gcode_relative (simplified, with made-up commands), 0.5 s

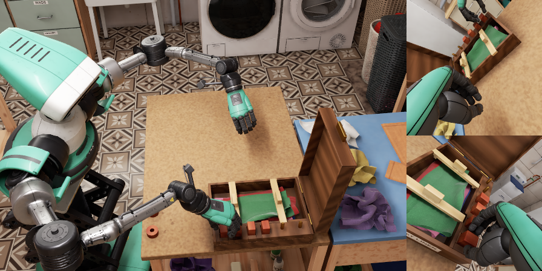R 598 -154 89, 2 0 -100, 97 24 2, 27, tips 14 27 125, 21 68 126, 4 69 125, -13 64 121, -28 66 109. L 608 213 142, 25 2 -97, -29 96 -6, 4, tips 15 -38 125, 21 -56 125, 4 -56 125, -12 -57 121, -27 -59 109. Base. Camera 716 -871 1171, -16 70 -70, 98 18 -4

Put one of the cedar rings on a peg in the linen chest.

T1 G91 G1 X-0.7 Y-0.1 Z2.6 A0.0 B0.0 C0.0 S25.9
T1 M100 (index) 0.0 -1.0 0.0
T1 M100 (ring) 0.0 3.0 0.0
T1 M100 (little) 0.0 3.9 0.0
T2 G91 G1 X0.0 Y0.0 Z0.0 A0.0 B0.0 C0.0 S3.9
